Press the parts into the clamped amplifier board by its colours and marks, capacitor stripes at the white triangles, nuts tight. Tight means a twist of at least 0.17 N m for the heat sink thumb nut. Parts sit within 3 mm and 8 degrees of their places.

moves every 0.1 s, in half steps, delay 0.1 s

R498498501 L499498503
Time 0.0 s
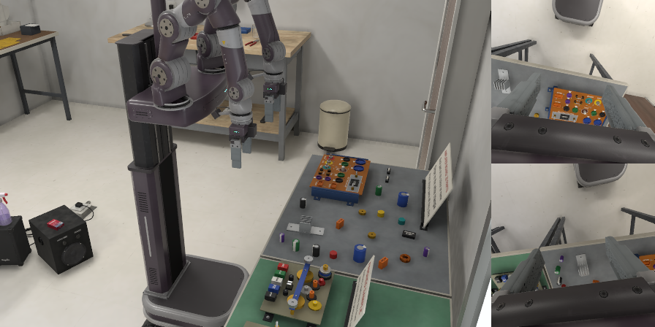C528 R496674585499600501530500595094e477550597 L524664647500600500530500595094e498548678

B502499497
B507498489
B514496478
B521493468
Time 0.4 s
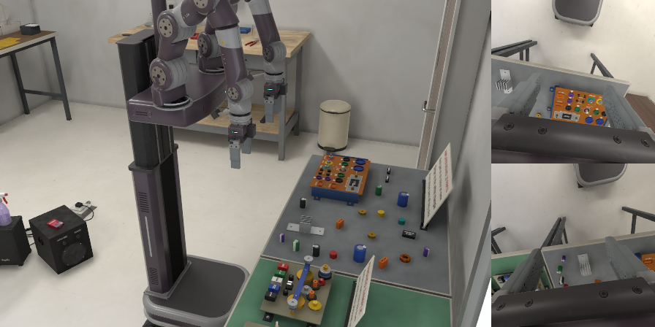C528 R495674582500600500533500594094e477550594 L525663643500600500533500594094e501548674

B527490458
B532488449
B537486441
B541485434
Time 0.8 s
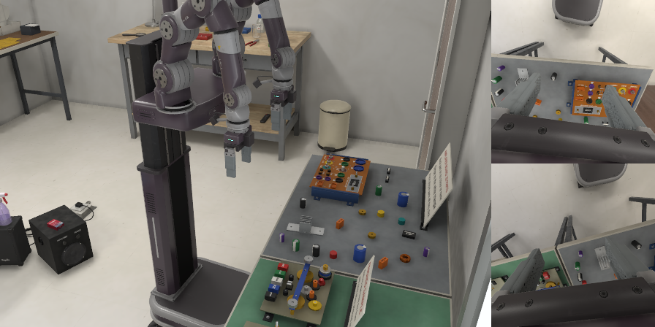C528 R493674565500600501547500588094e476550580 L532663621500600500547500588094e512548655

L497500499 B544483429
B547482425
B548481423
B549481422
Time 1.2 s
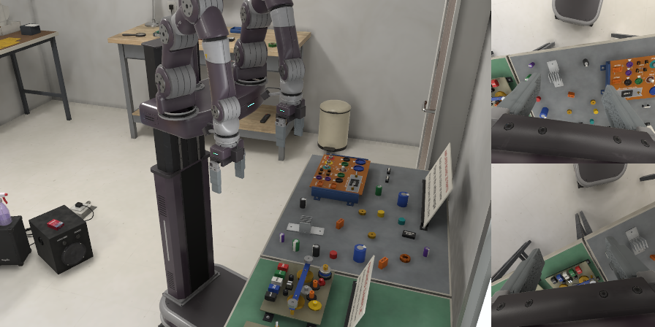C528 R484674541500600501566500575094e471550560 L534664587500600500566500575094e523548625

B548481423
B547482426
B544483430
B541484434
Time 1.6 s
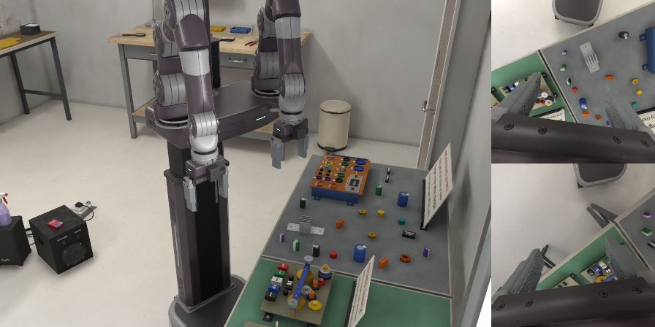C528 R469674519500600501581500558094e461550541 L529664552500600500581500558094e527548592

R499498506 B537486441
B532489449
B526491458
B520493468
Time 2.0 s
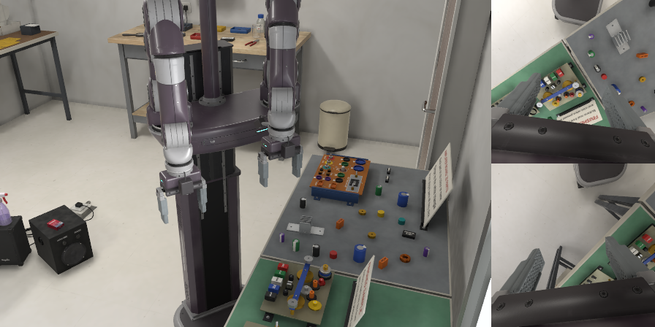C528 R456675506500600501590499544094e452550529 L521664529500600500589500545094e525548570

B514495478
B507498489
hold
hold
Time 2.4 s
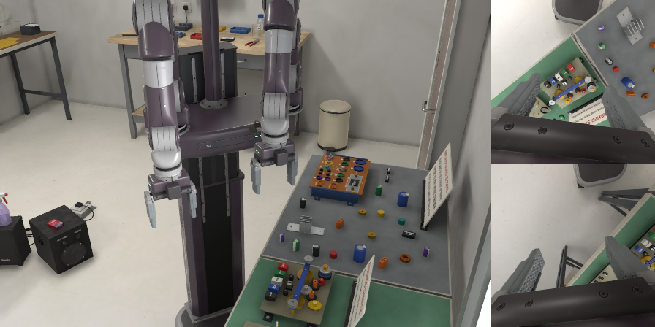C528 R453674504500600501591499540094e449550527 L518664524500600500591500541094e524548564

L509494506500500500460 B500500500
L515490505500500500460
L527484504500500500462
L538482507
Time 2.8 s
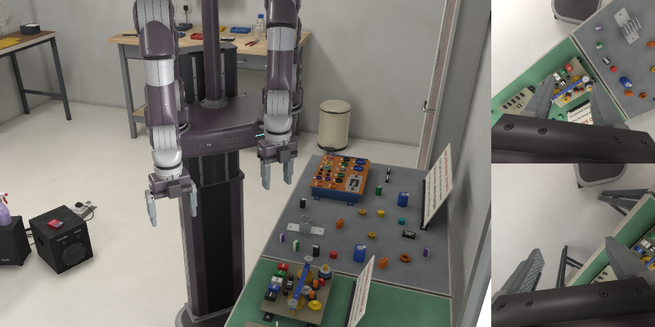C528 R453674504500600501591500540094e449550526 L521662525500600500591500541052e526547565

L549486513
L554494517
L557502518
L557508515
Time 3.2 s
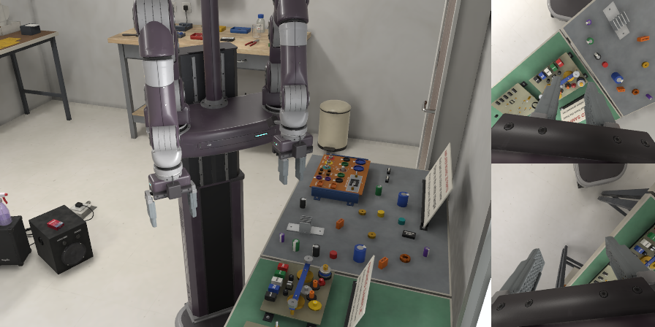C528 R453674504500600501591500540094e449550526 L533660527500600500591500541038e531545567

L556520514
L556532514
L557544515
L557554515
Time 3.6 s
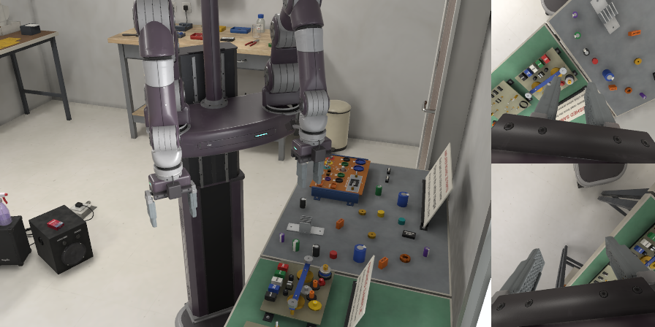C528 R453674504500600501591500540094e449550526 L545667530499600500591500541038e539549564

L557566515
L557578515
L555584515
L552588514
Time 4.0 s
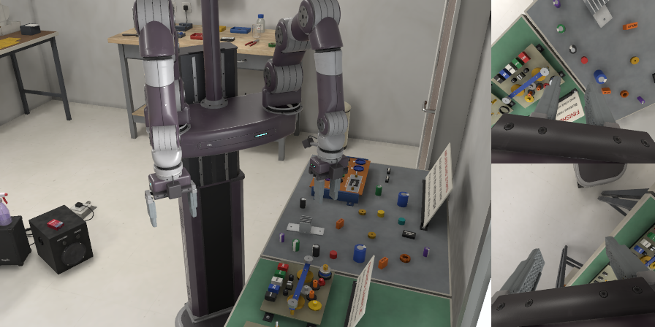C528 R453674504500600501591500540094e449550526 L558684532499600500591500541038e550560555

L543590511
L531588508
L516586506
L507582503
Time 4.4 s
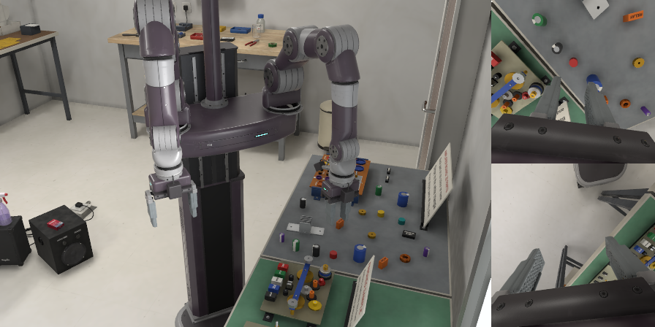C528 R453674504500600501591500540094e449550526 L565703534500600501591500541038e559577548

L501572502
L499562503
L498548501
L498536501
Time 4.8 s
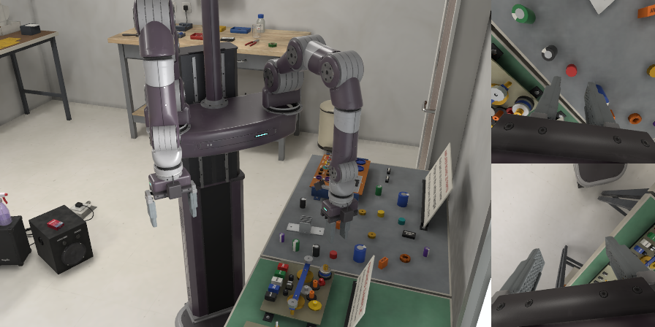C528 R453674504500600501591500540094e449550526 L565717534500600500591500541038e561590544

L499524503
Re501500497 L499514503e498516504
L498506501e499506506
Le501502502
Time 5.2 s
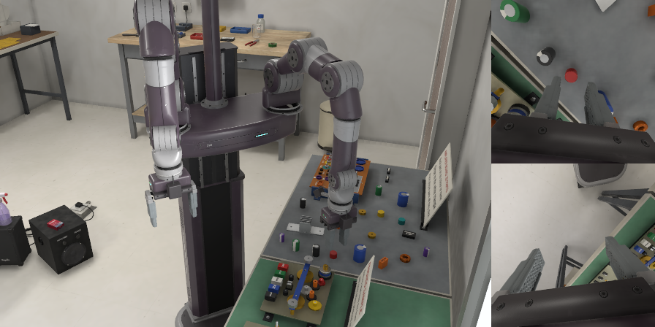C528 R453674504500600501591500540094e449550526 L565722534500600500591500541038e561594544

hold
hold
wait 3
L499496503
hold
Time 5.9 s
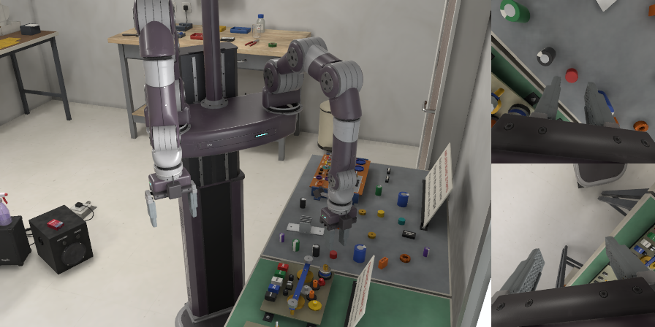C528 R453674504500600501591500540094e449550526 L565721534500600500591500541038e561594544

hold
hold
L498508504
L496520505
L495536503
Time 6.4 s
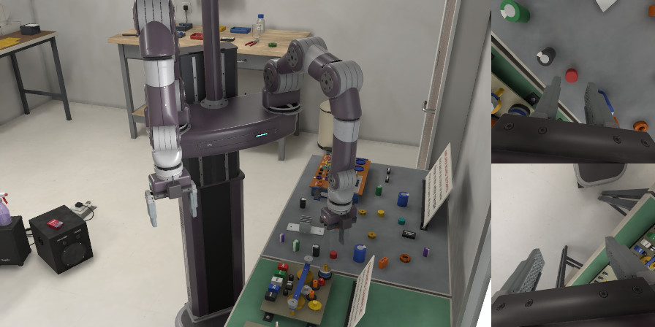C528 R453674504500600501591500540094e449550526 L565723534500600500591500541038e561596543

L497544502
L499534503
L499518503
L499508503
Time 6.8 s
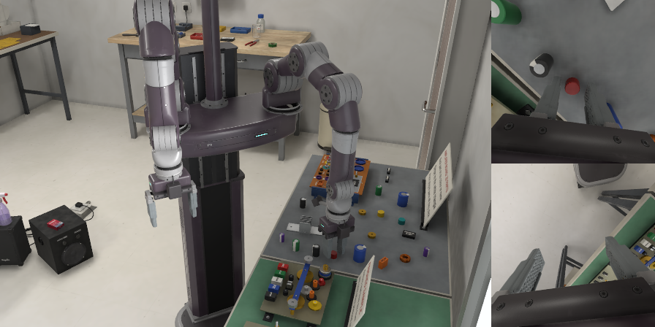C528 R453674504500600501591500540094e449550526 L565731535500600500591500541038e561604543

hold
hold
L498498501
hold
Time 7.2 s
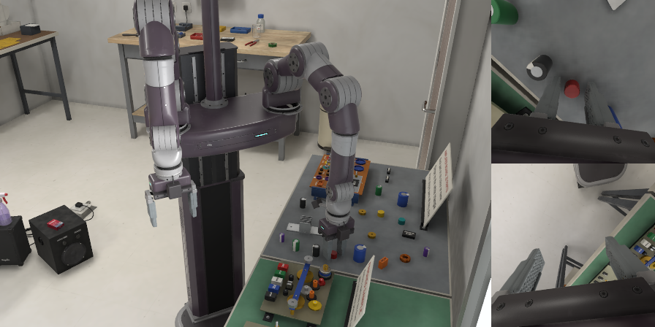C528 R453674504500600501591500540094e449550526 L564731535500600500591500541038e561604543

hold
L499498503500500500462
hold
hold
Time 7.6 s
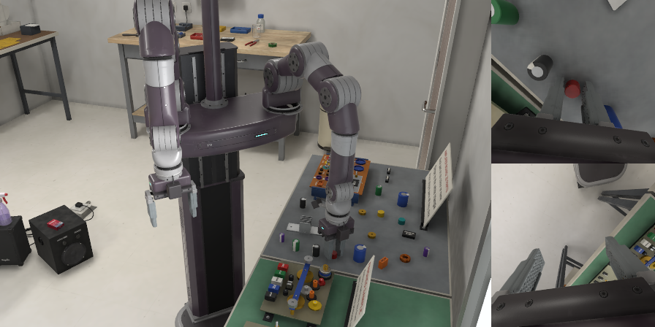C528 R453674504500600501591500540094e449550526 L564731535500600500591500541021e561604543

hold
hold
L498488501
L498474501
Re501500502 L498454504e504456495
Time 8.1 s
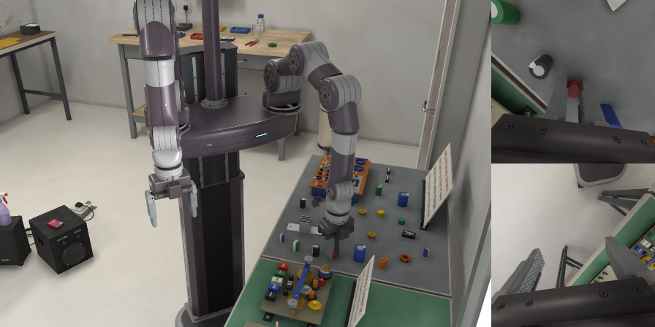C528 R453674504500600501591500540094e449550526 L564729535500600500591500541021e561602543

L502436511e501438509
L508430528e502434532
L515434550e512438545
Re502498496 L523450573e531450544
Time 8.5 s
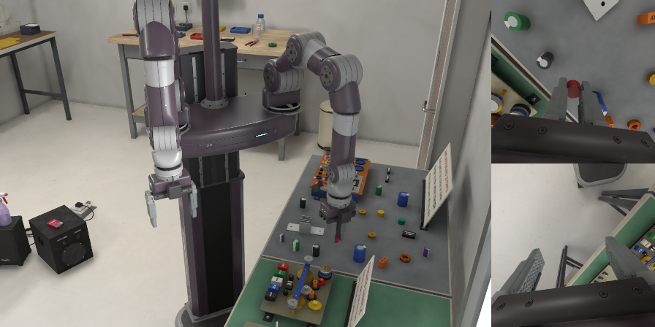C528 R453674504500600501591500540094e449550526 L566715540500600499591500541021e562587549

Re502500499 L529470589e544468550
Re501502502 L532486598e551486557
L533496603
L528500606
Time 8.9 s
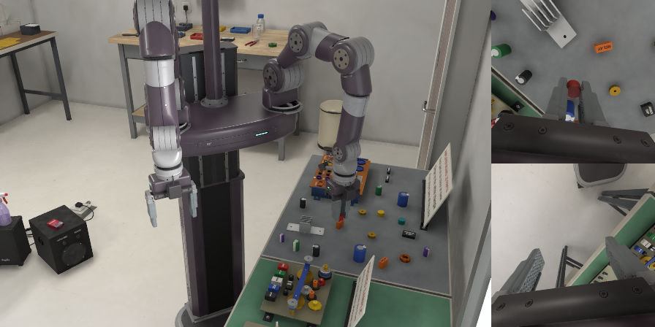C528 R453674504500600501591500540094e449550526 L573711560499600500591501541021e574583561

L526500607
L522498607
L520498608
L519500607
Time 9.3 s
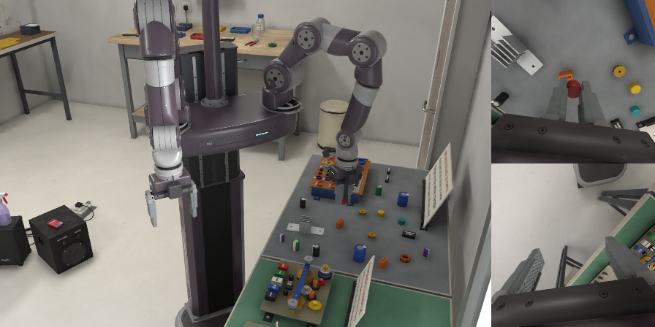C528 R453674504500600501591500540094e449550526 L579710583500600499591501541021e586583581

L517500608
L513500608
L513500608
L510500608
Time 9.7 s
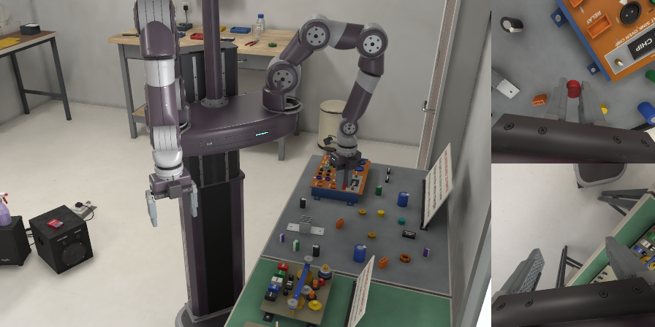C528 R453674504500600501591500540094e449550526 L583711606500600499591500541021e593584607

L508498609
L506498608
L506500608
L503500608
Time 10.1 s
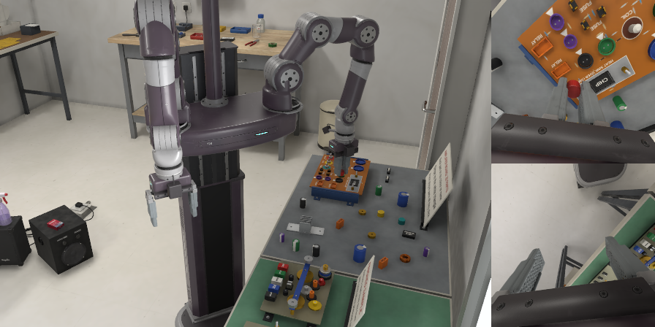C528 R453674504500600501591500540094e449550526 L585711630500600499591500541021e589583632

L501498609
L498498608
L496498608
L495500606500500500500
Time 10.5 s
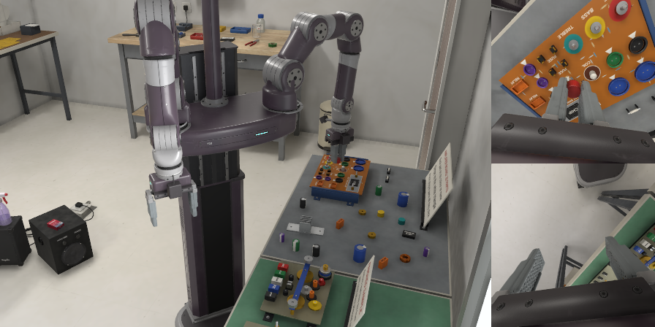C528 R453674504500600501591500540094e449550526 L586711653500600500591500541021e581583650

L493504604
L492510595
L492514584
L491514560
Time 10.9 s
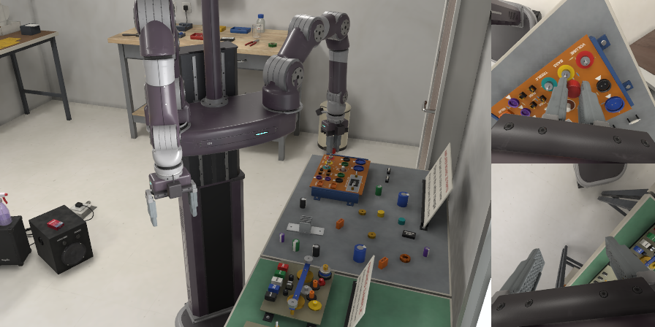C528 R453674504500600501591500540094e449550526 L585713674500600499591500541021e574587662

L492512536
L496506517
hold
L499498498
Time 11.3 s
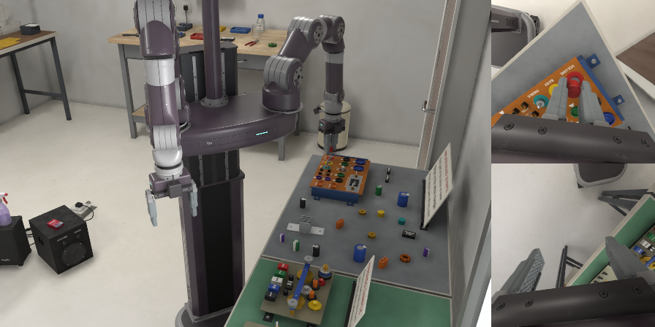C528 R453674504500600501591500540094e449550526 L585715679500600500591500541021e572589665

hold
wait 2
L499498498
L500498496
hold
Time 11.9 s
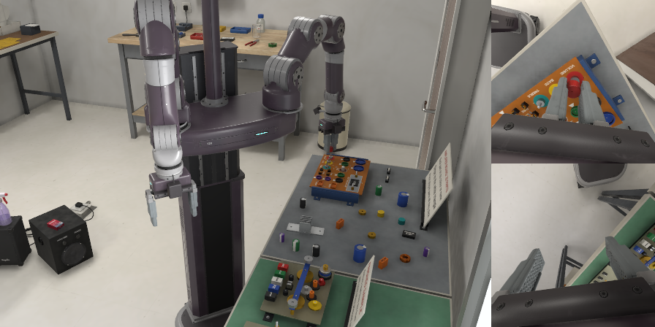C528 R453674504500600501591500540094e449550526 L585715679500600500591500541021e572589664

hold
hold
L502508499
L506516498
L504516500
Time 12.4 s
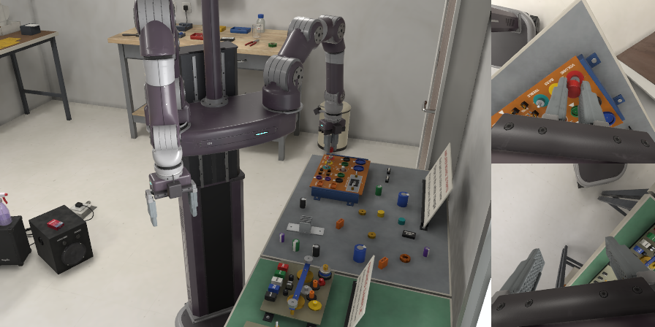C528 R453674504500600501591500540094e449550526 L585716679500600500591500541021e573591665

L502512499
L500508500
L499508498
L499510498
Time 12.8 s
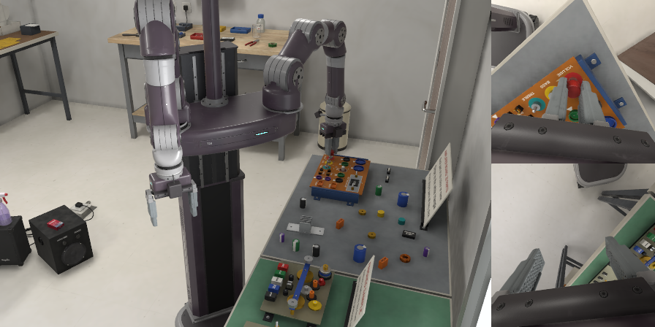C528 R453674504500600501591500540094e449550526 L586719679500600500591500541021e574594665

L499510498
L500510500
L498514501
L498518501
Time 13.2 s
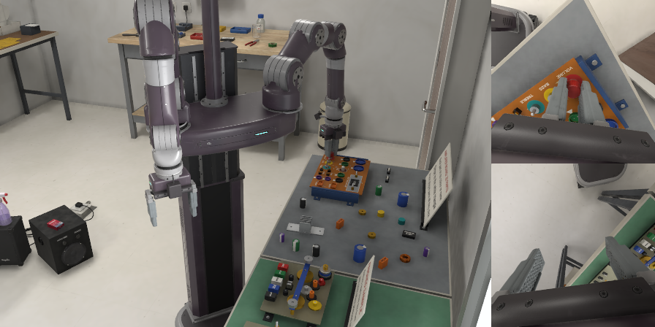C528 R453674504500600501591500540094e449550526 L586720679500600500591500541021e574595665

L499522498
L499524498
hold
L499512498
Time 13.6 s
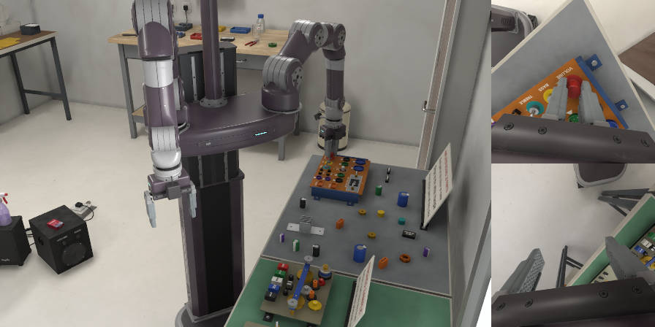C528 R452674504500600501591499540094e449550526 L586721679501600500591499541021e574596665

L499502498
L499500498
hold
hold
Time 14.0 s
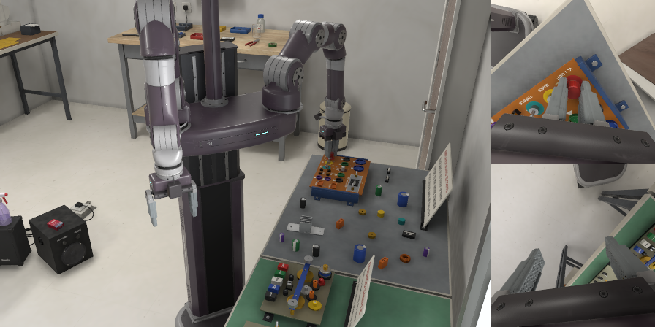C528 R453674504500600501591500540094e449550526 L586721679500600500591500541021e574595665

L499500498500500500517
hold
hold
hold
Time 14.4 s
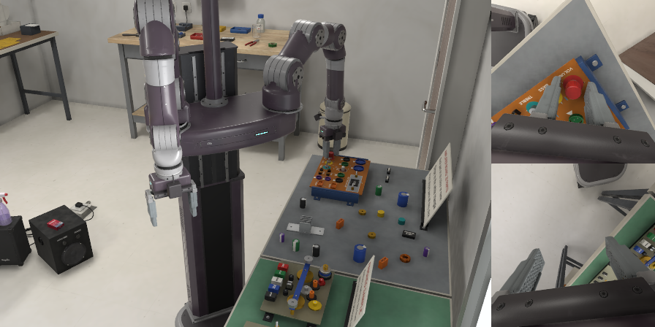C528 R453674504500600501591500540094e449550526 L586721679500600500591500541038e574596665

L497496499
L497490499
L499480498
L499462498
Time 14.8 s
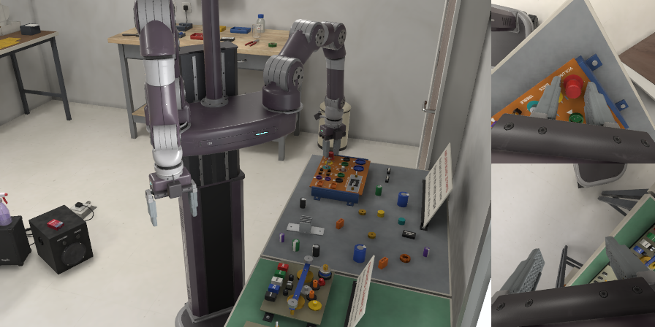C528 R453674504500600501591500540094e449550526 L586719679500600500591500541038e574594665

L501448494
L509450485
L517460470
L528476451
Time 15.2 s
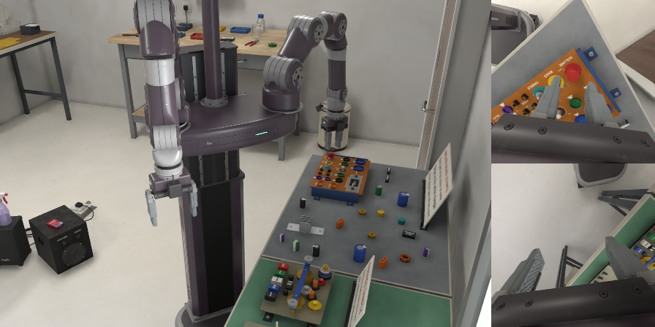C528 R453674504500600501591500540094e449550526 L588709675501600500591499541038e574584661

L539490435
L547496425
L551498420
L553500416
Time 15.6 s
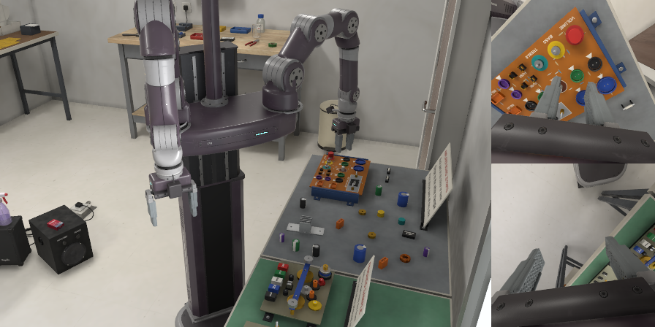C528 R453674504500600501591500540094e449550526 L598708660500600500591500541038e583582649

L552500414
L552504414
L552510414
L553522416
